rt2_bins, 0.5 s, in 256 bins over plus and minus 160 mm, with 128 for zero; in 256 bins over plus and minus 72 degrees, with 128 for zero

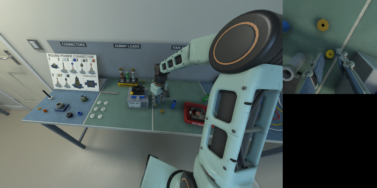R 448 234 40, 0 0 -100, -86 51 0, 31. Camera -6 166 590, 64 27 -72, 38 -92 0

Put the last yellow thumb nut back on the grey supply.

0 128 128 118 128 128 128 198
